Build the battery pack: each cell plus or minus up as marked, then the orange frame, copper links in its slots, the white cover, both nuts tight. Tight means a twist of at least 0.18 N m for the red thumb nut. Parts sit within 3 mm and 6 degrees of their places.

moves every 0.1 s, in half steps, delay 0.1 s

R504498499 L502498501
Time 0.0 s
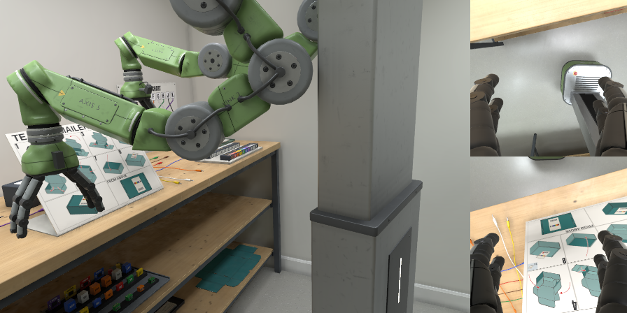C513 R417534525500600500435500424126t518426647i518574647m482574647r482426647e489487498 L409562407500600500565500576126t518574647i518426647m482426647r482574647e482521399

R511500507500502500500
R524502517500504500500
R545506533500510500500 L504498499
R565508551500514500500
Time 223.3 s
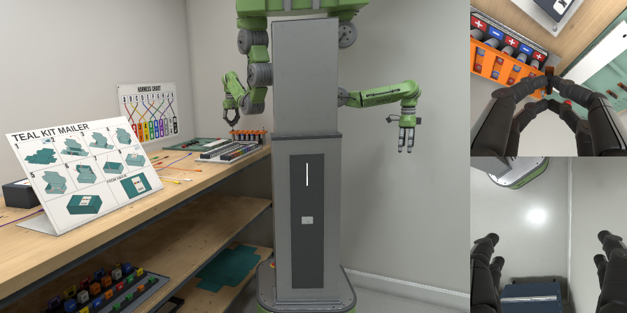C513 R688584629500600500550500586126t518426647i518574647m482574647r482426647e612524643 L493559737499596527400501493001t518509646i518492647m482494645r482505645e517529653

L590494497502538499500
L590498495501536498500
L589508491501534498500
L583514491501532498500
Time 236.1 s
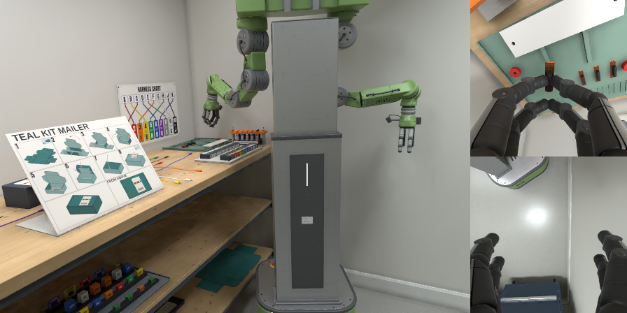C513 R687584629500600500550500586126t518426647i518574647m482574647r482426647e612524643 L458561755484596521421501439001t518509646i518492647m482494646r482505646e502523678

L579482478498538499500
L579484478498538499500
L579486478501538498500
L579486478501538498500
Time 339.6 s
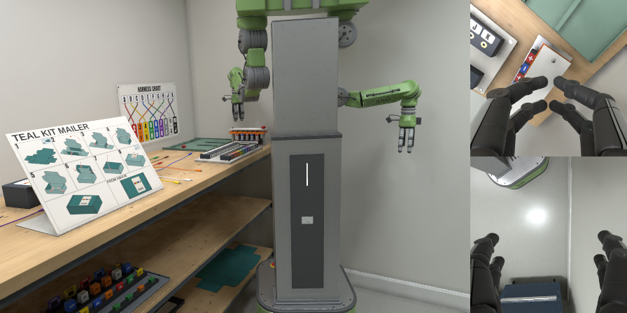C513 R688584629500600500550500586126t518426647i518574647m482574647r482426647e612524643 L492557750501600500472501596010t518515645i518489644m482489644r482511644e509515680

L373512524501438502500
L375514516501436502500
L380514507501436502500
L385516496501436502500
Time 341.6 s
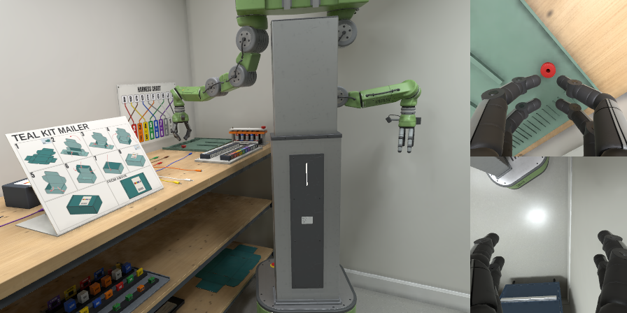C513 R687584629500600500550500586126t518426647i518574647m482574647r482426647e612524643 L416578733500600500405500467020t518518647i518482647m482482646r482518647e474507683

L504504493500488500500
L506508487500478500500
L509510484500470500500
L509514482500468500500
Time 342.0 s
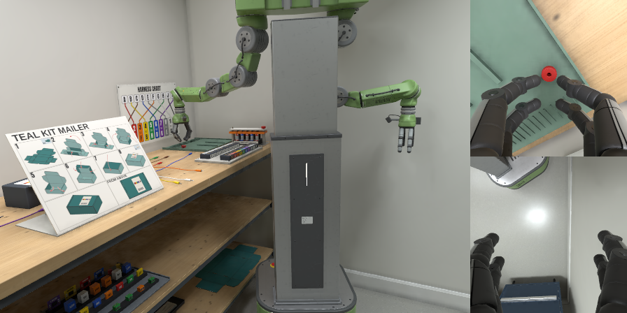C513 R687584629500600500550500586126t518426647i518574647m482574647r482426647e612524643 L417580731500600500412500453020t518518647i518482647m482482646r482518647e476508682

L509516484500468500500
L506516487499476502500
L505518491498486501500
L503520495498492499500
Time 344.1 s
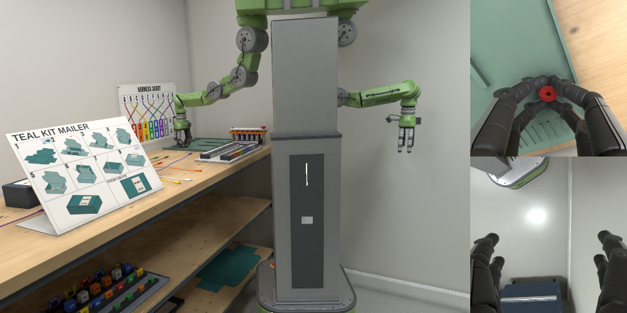C513 R687584629500600500550500586126t518426647i518574647m482574647r482426647e612524643 L418587728500600499422500437000t519506647i518492648m482493647r482507647e476511681

hold
L501494498
L502488499
L502480499
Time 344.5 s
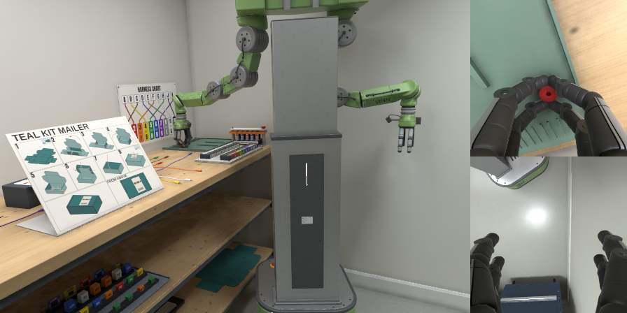C513 R687584629500600500550500586126t518426647i518574647m482574647r482426647e612524643 L418587728500600499422500437000t519505647i518493647m482494647r482506647e476511681

L501476498m500510495
L501478498
L502486499
L502492499
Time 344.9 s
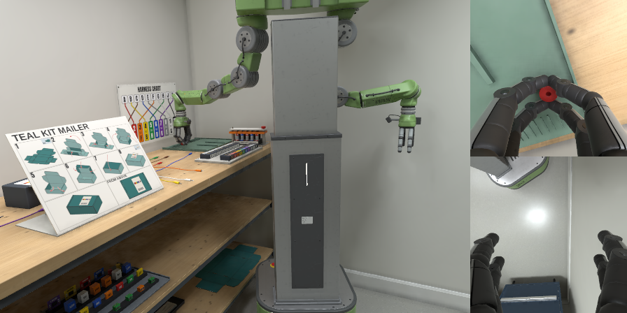C513 R687584629500600500550500586126t518426647i518574647m482574647r482426647e612524643 L418583728500600499422500437000t519505647i518493647m482494646r482506647e477510681

hold
hold
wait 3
L503496497
hold
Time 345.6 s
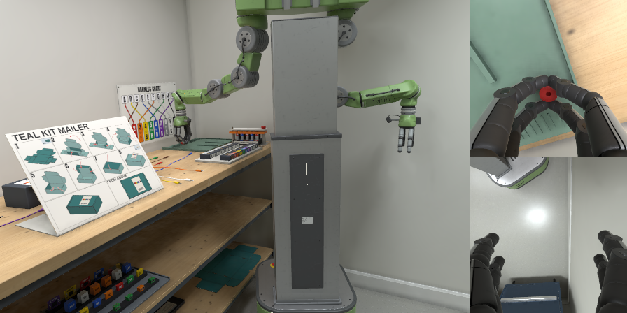C513 R687584629500600500550500586126t518426647i518574647m482574647r482426647e612524643 L418582728500600499422500437000t519505647i518493647m482494646r482506647e477510681

hold
hold
L506494500502496501500
L513492499502488501500
L522486502500478500500
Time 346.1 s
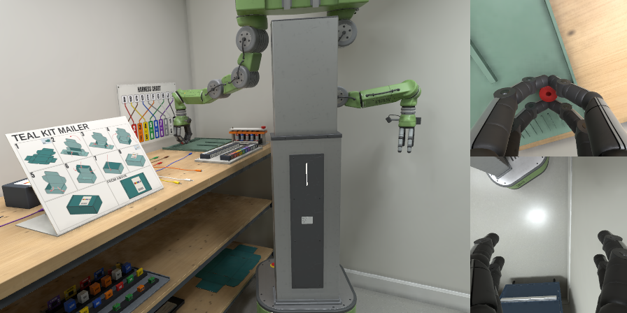C513 R687584629500600500550500586126t518426647i518574647m482574647r482426647e612524643 L419582729500600500424500435000t519505647i518493647m482494646r482506647e478510680

L532482503500468500500
L544476506500456500500
L550472507500446500500
L554472506500442500500
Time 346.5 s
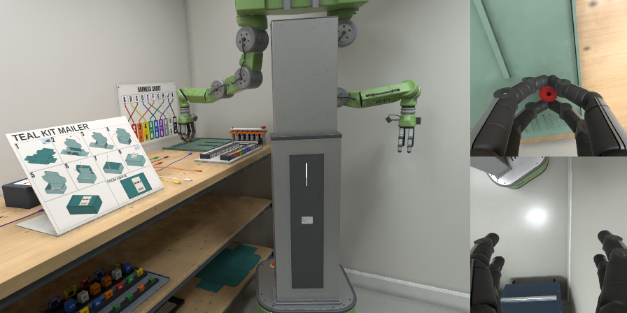C513 R687584629500600500550500586126t518426647i518574647m482574647r482426647e612524643 L426578730500600500445500417000t519505647i518493647m482494646r482506647e484509678

L556476507501440498500
L556478507501438498500
L556480507499438498500
L556480507500440500500
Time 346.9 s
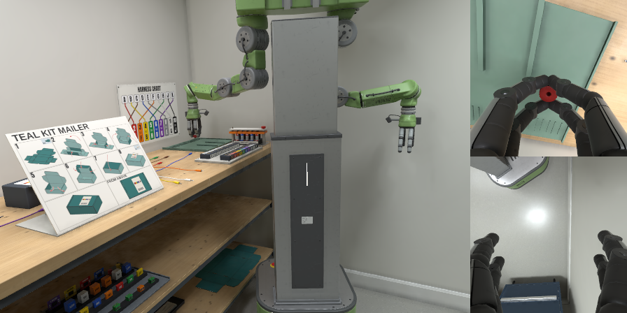C513 R687584629500600500550500586126t518426647i518574647m482574647r482426647e612524643 L437573731500600500482500402000t519505647i518493647m482494646r482506647e490508676

L556480507500440500500
L556482507501438498500
L556482507501438498500
L556484507501440498500e525500490
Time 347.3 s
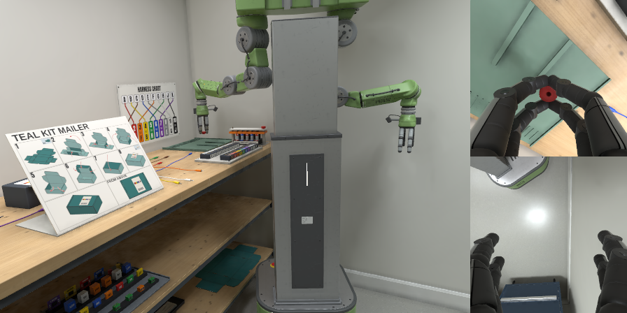C513 R687584629500600500550500586126t518426647i518574647m482574647r482426647e612524643 L449569733500600500527500404000t519505647i518493647m482494646r482506647e497506673

L556482507501438498500e525506490
Re500494500 L554482506498438499500e523512492
L554482508498440499500e521512493
L556486507501438498500e521508491
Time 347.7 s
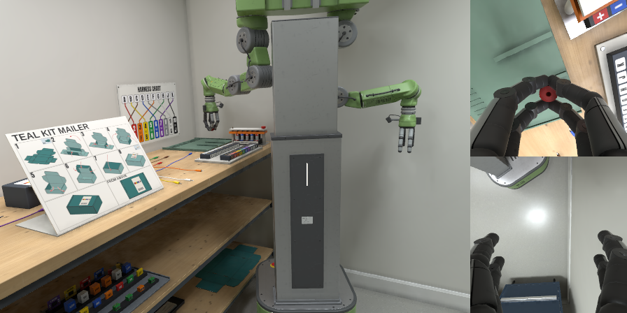C513 R688584629500600500550500586126t518426647i518574647m482574647r482426647e612524643 L461565735500600500567500426000t519505647i518493647m482494646r482506647e503506671

L556484507501438498500e519506491
L556484507500438500500e519506493
Re500500500 L554486506500438500500e518508495
L556486507501438498500e516506496
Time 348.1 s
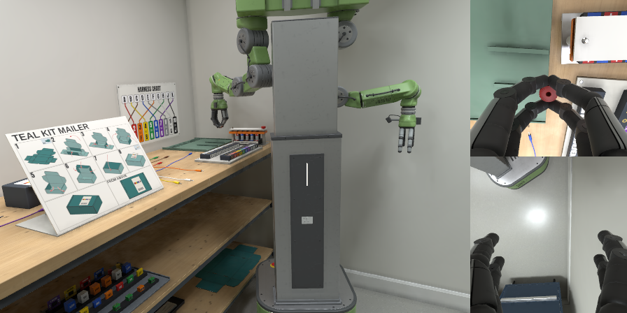C513 R687584629500600500550500586126t518426647i518574647m482574647r482426647e612524643 L475562738499600500595501469000t519505647i518493647m482494646r482506647e509509668

L554490506501440498500e516500496
L552492508500440500500e513500497
L550494507500442500500e513502497
L544496506501452498500e511498499
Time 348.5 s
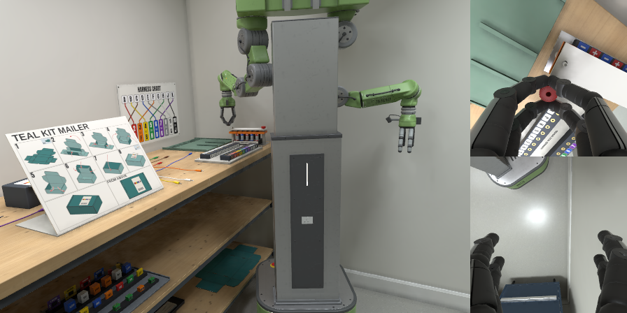C513 R688584629500600500550500586126t518426647i518574647m482574647r482426647e612524643 L486560739499600500599501514000t519505647i518493647m482494646r482506647e512509667

L534498503501462498500e508498500
Re500498500 L522500502500474500500e506506502
L515500500500484500500e504506501
L508498500501492498500e501500502
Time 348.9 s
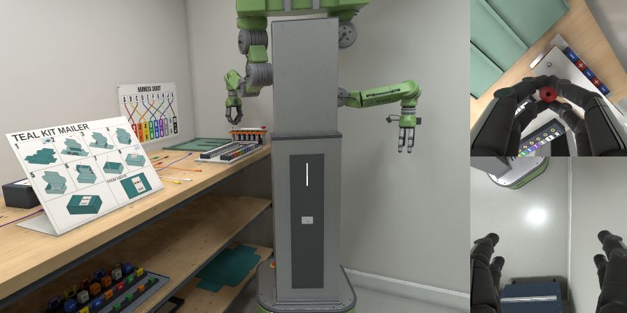C513 R688584629500600500550500586126t518426647i518574647m482574647r482426647e612524643 L493560740499600500593501538000t519505647i518493647m482494646r482506647e513510667

Le499500502
hold
L499498498500500500500
L498498499500498500500
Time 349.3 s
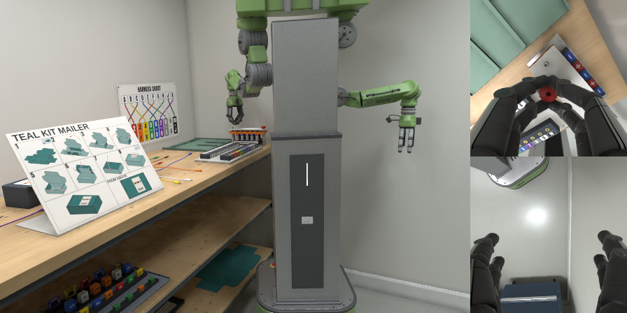C513 R688584629500600500550500586126t518426647i518574647m482574647r482426647e612524643 L494560741500600500592500540000t519505647i518493647m482494646r482506647e513510667

L495502503500494500500
L492504508500490500500
L487506517500480500500
L485506525502474501500
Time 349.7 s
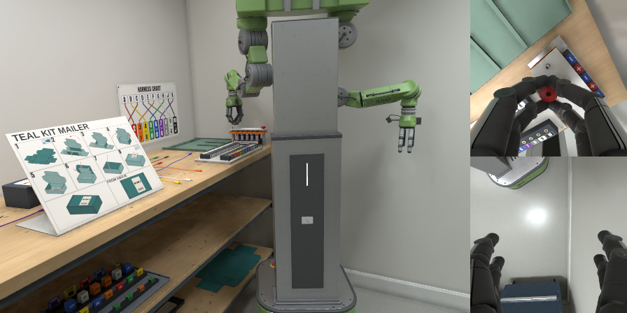C513 R688584629500600500550500586126t518426647i518574647m482574647r482426647e612524643 L493560742500600500590500544000t519505647i518493647m482494646r482506647e513510668

L485508525501474502500
L486508521500478500500
L491508510500486500500
L497506503
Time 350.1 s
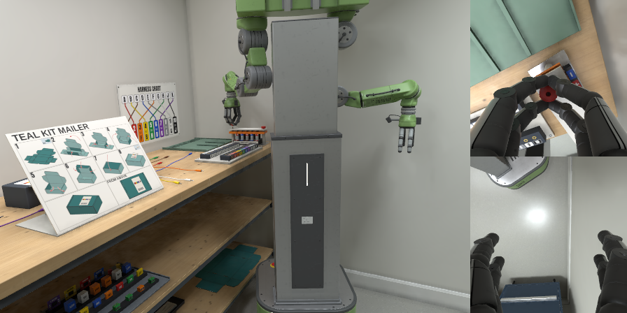C513 R688584629500600500550500586126t518426647i518574647m482574647r482426647e612524643 L489562747500600500579500561000t519505647i518493647m482494646r482506647e511509674

L501506498
L501506498
L501508498
L501508498
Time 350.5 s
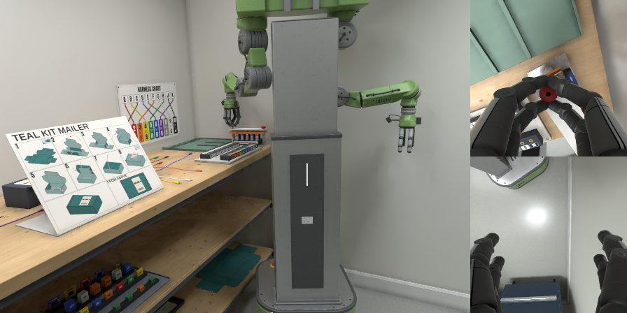C513 R688584629500600500550500586126t518426647i518574647m482574647r482426647e612524643 L489564748500600500579500562000t519505647i518493647m482494646r482506647e511510674

L499506498
L499504498
L499502498
hold
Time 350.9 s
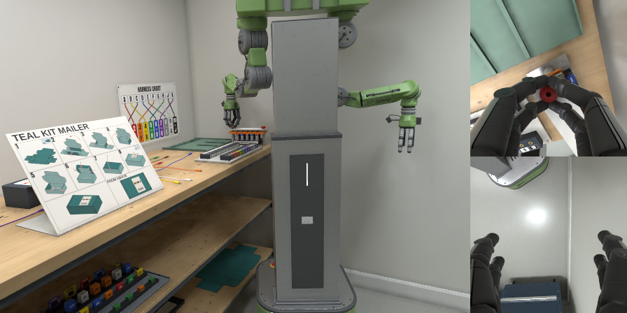C513 R688584629500600500550500586126t518426647i518574647m482574647r482426647e612524643 L489565748500600500579500562000t519505647i518493647m482495646r482506647e511510674

hold
L499502498500546500500t500490495i500515492m500513493r500485493
L499502498500592500500t500489495i500516492m500514493
L500500500500608500500r500486493
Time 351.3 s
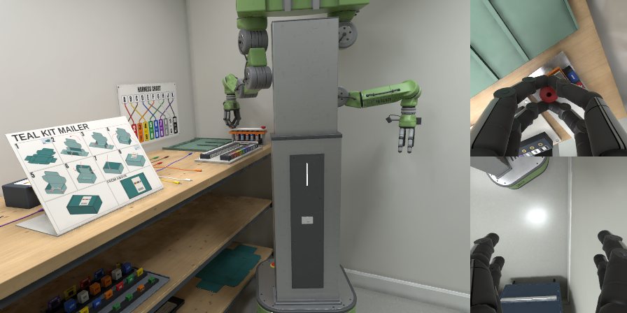C513 R688584629500600500550500586126t518426647i518574647m482574647r482426647e612524643 L489565748500600500591500542000t519504646i518494647m482496645r482505646e511511674

L501500498500610500500
L501500498500612500500
L499500498500612500500
L499498498500610500500
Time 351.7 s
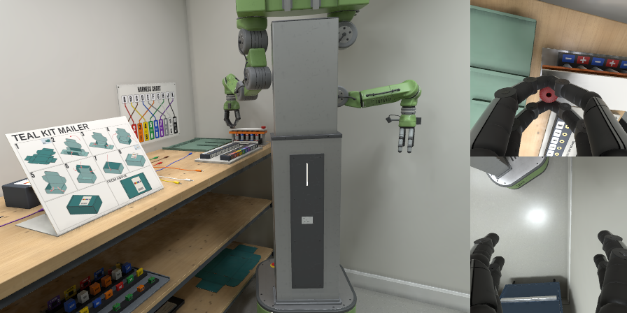C513 R688584629500600500550500586126t518426647i518574647m482574647r482426647e612524643 L489565748500600500592500461000t519503646i518495646m482497645r482505646e511514674

L499498498500612500500
L499500498500612500500
L501500498500610500500
L499498498500610500500
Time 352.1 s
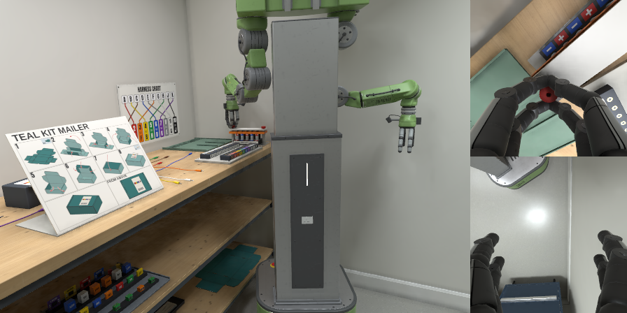C513 R688584629500600500550500586126t518426647i518574647m482574647r482426647e612524643 L489565748500600500533500406000t519503646i518495646m482497645r482505646e511517675

L499498498500612500500
L501500498499612502500
L501500498499612502500
L499498498500610500500
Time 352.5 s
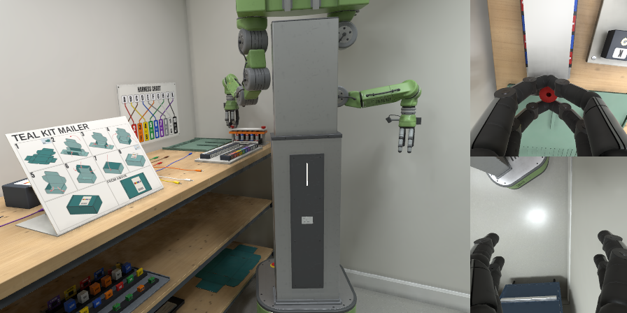C513 R688584629500600500550500586126t518426647i518574647m482574647r482426647e612524643 L489565748499600500452500412000t519502646i518495646m482497645r482505646e511520675

L499498498498610499500
L501498498498610499500
L501498498500612500500
L499498498500612500500
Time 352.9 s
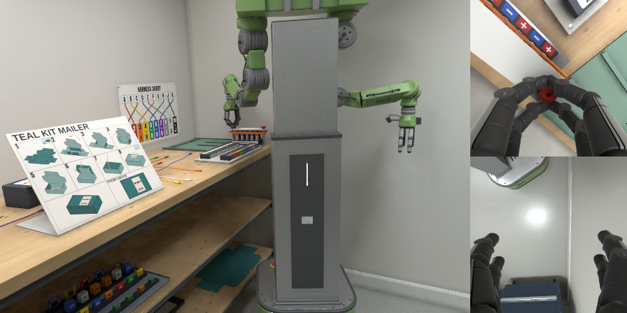C513 R688584629500600500550500586126t518426647i518574647m482574647r482426647e612524643 L489565748500600500403500476000t519502646i518494646m482497645r482505646e510522676

L499498498500610500500
L499498498500612500500
L501498498500612500500
L499498498500610500500e501500498
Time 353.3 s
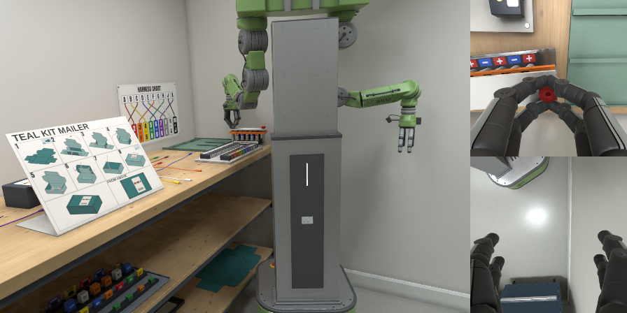C513 R688584629500600500550500586126t518426647i518574647m482574647r482426647e612524643 L489565748500600500418500557000t519502646i518494647m482497645r482504646e510525677

L499498498500610500500
L499500496500612500500e500502500
L499498498502612501500
L499498498502612501500t499497497i500510495m500507496r500492495
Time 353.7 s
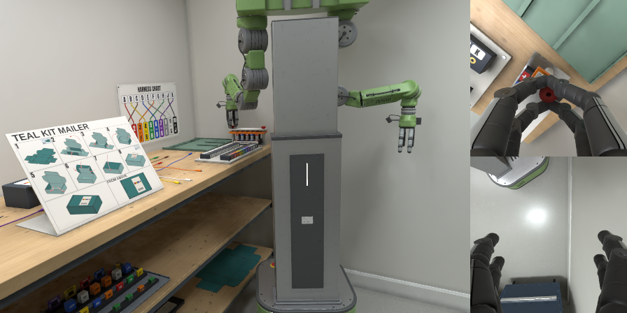C513 R688584629500600500550500586126t518426647i518574647m482574647r482426647e612523643 L489565748500600500497500600000t519502646i518494646m482497645r482505646e510526677

L499498498500604500500t499505500i500499499m500497500r500502499
L499498498500566500500t499511501i500492500m500490501r500509500
Lt500512502i500490501m500488502r500510501
Lt500511501i500490501m500488502r500510501
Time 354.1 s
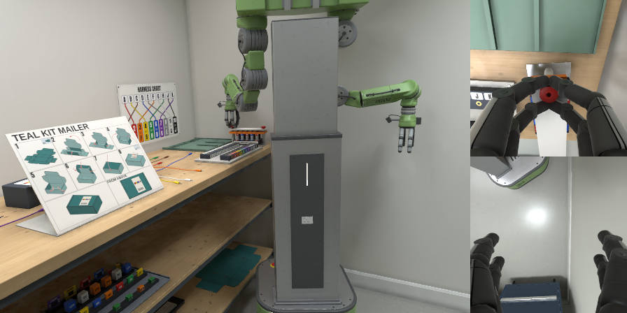C513 R688584629500600500550500586126t518426647i518574647m482574647r482426647e612523643 L489565748500600500545500589002t518509646i518491646m482493645r482509646e510528678

L501500498500500500500t500504500i500495501m500492502r500505501
L501500498t500501500i500499500m500498500r500501500
Lt500498500m500501500
Lr500499500
L499498498500492500500
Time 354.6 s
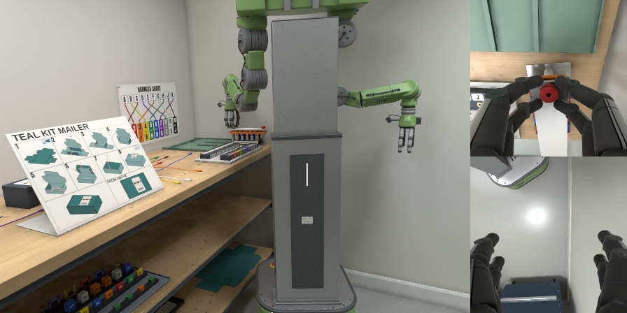C513 R687584629500600500550500586126t518426647i518574647m482574647r482426647e612523643 L489565748500600500545500589013t519515647i518485647m482485647r482515646e510528678

L499498498500454500500
L501498498500412500500
L501498498500392500500
L501500498500388500500
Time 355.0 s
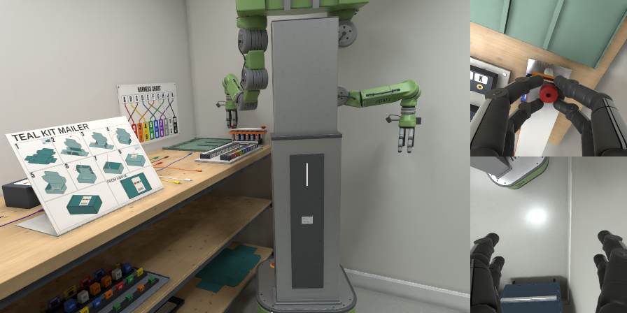C513 R687584629500600500550500586126t518426647i518574647m482574647r482426647e612523643 L489565748500600500503500600013t519514647i518485647m482486647r482515646e510526677

L499500498502388501500
L499498498502390501500
L501498498500390500500
L501498498500388500500
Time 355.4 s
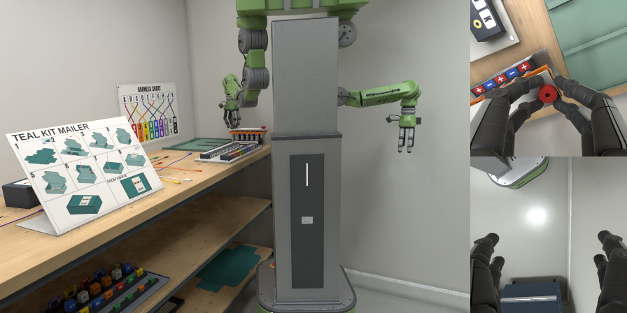C513 R688584629500600500550500586126t518426647i518574647m482574647r482426647e612523643 L489565748499600500428500569012t519514647i518485647m482486647r482515646e510523676

L501498498500390500500
L501500498501390498500
L499498498502390501500e501492496
L499498498502388501500
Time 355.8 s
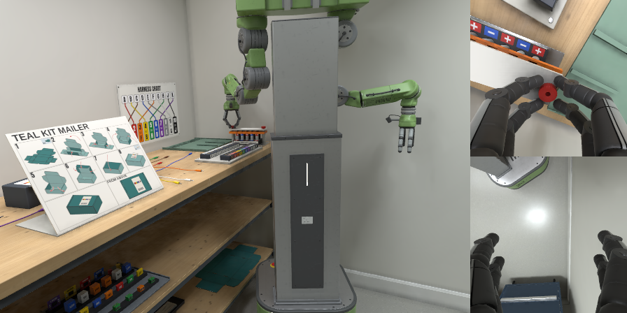C513 R688584629500600500550500586126t518426647i518574647m482574647r482426647e612523643 L489565748500600500400500493012t519514647i518485647m482486647r482515646e510518676

L501498498500388500500
L501498498501390498500
L501500498500390500500
L501500498500388500500
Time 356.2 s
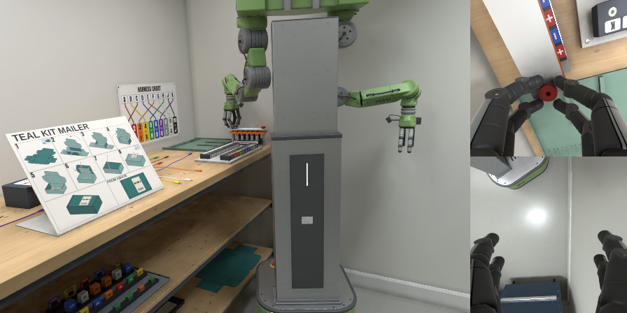C513 R688584629500600500550500586126t518426647i518574647m482574647r482426647e612524643 L489565748500600500447500415012t519514647i518485647m482486647r482515646e511514675

L501500498500388500500
L499498498502390501500
L499498498502390501500e501490496
L501498498502388501500
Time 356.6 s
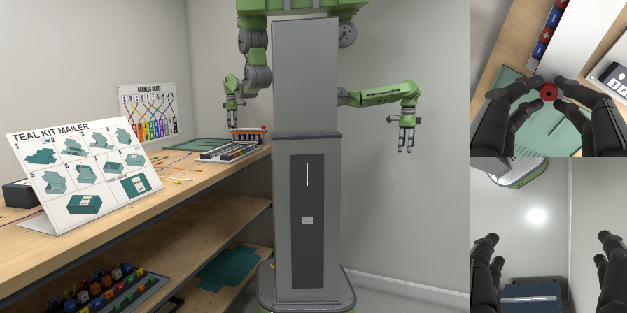C513 R688584629500600500550500586126t518426647i518574647m482574647r482426647e612524643 L489565748500600500527500404012t519514647i518485647m482486647r482515646e511511674

L501498498500388500500
L501498498501390498500
L499498498502390501500
L499500498500388500500t500497500i500503500m500503500r500497500e501492498
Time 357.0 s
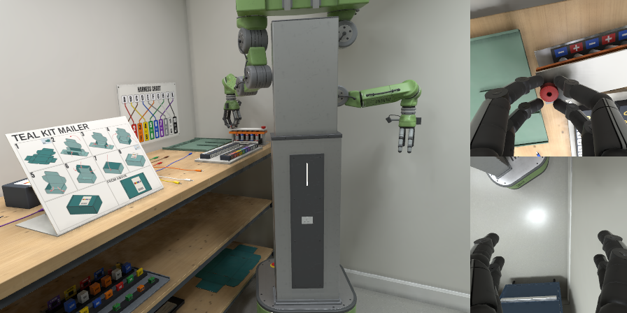C513 R688584629500600500550500586126t518426647i518574647m482574647r482426647e612524643 L489565748500600500585500447012t519514647i518485647m482486647r482515646e511508674

L501500498500388500500t500495500i500505500m500505500r500495500e500502500
L501498498502390501500t500495500i500505500m500505500e500502500
L501498498502390501500t500495500i500505500m500505500r500495500e501498498
L501498498500396500500t500495500i500505500m500505500r500495500e500500500
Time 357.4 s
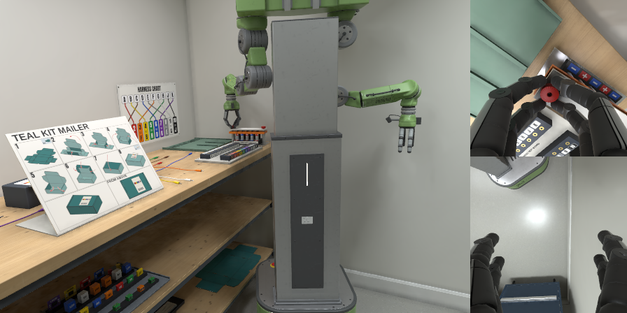C513 R688584629500600500550500586126t518426647i518574647m482574647r482426647e612524643 L489565748500600500593500537002t519509647i518490647m482490647r482510647e511507674

L501498498500436500500t500495500i500505500m500505500r500495500
L501498498500476500500t500498499i500502499m500502499r500498499
Lt500494497i500508496m500508496r500493496
Lt500490495i500513494m500514494r500487494
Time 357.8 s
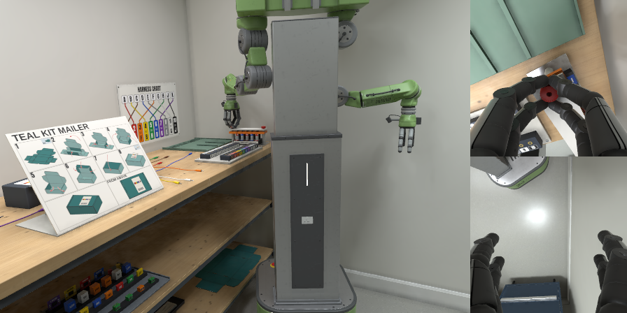C513 R688584629500600500550500586126t518426647i518574647m482574647r482426647e612524643 L489565747500600500578500562000t519506647i518493646m482494646r482506646e511507674

Lt500491496i500512495m500512495r500489495
Lr500489496
L498498499
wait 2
L498498499500546500500t500490496i500513494m500513494r500487494
L498498499500594500500t500492496i500511495m500511495r500489495
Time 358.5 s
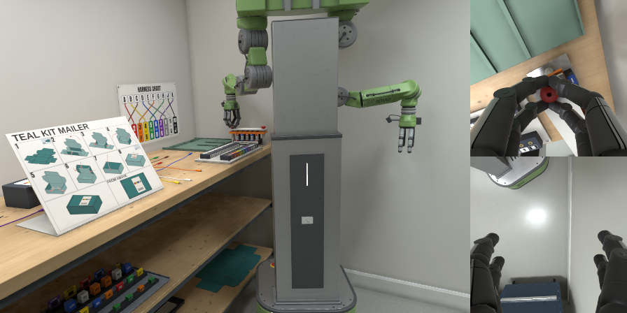C513 R688584629500600500550500586126t518426647i518574647m482574647r482426647e612524643 L489565748500600500578500562000t519506646i518494646m482494646r482506646e511507674

L499498498500610500500i500512495m500511495
L499498498500612500500t499491496i500513494m500513494r500487494
L499498498500612500500t499490495i500515493m500514493r500485493
L499498498500610500500t499491496m500515493
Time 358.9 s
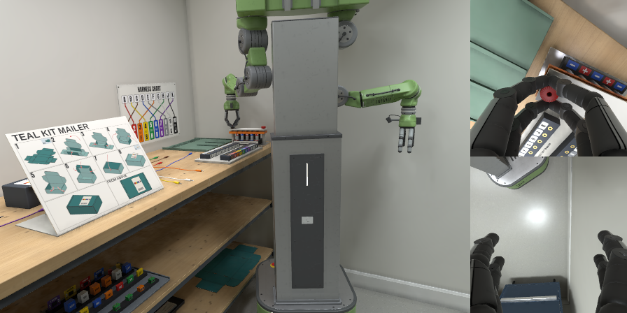C513 R688584629500600500550500586126t518426647i518574647m482574647r482426647e612524643 L489565748499600500598500481000t519503645i518496646m482495646r482506646e511510674

L499498498500612500500
L499498498500612500500
L499498498500610500500
L497498497500610500500
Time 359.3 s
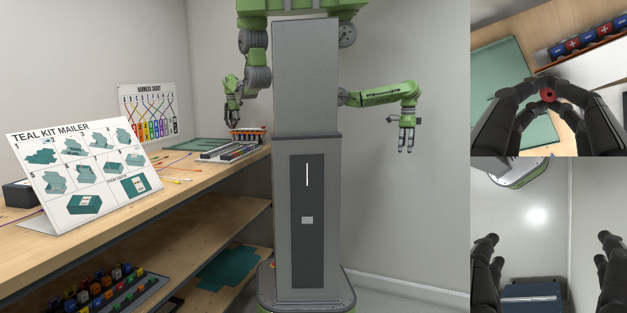C513 R688584629500600500550500586126t518426647i518574647m482574647r482426647e612524643 L489565748500600500552500414000t519503646i518496646m482495646r482506647e511513674

L497498497500612500500
L497498497500612500500
L497498497499612502500i500514493
L497498497499610502500
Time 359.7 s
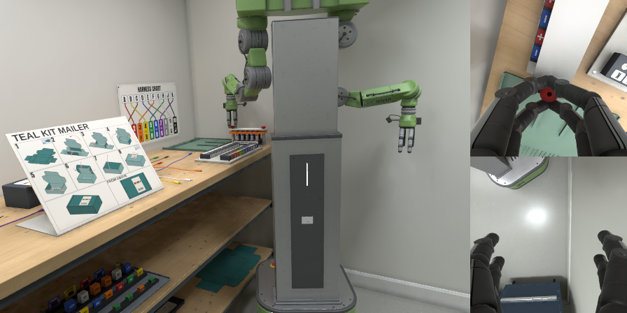C513 R688584629500600500550500586126t518426647i518574647m482574647r482426647e612524643 L489565748500600501471500404000t519502645i518496646m482495646r482506646e511516675

L497498497498612499500
L497498497498612499500
L497498497500610500500
L497498497500610500500
